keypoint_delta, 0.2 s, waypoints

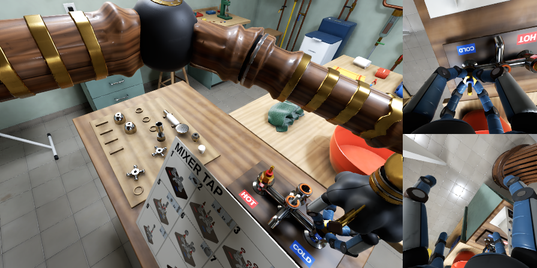R 298 246 -369, 0 100 0, -41 0 91, 195, tips 0 -110 179, 109 0 179, 0 109 179, -109 0 179. L 324 457 155, 0 100 0, -96 0 29, 24, tips 0 21 178, 23 1 179, 1 -22 178, -23 1 179. Base. Camera 569, 3 71 70, 100 -4 0

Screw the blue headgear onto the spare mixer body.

R500500500m500500500 L500501500514499496486499505t500496498i494502497m500505497r505499497 B500500500
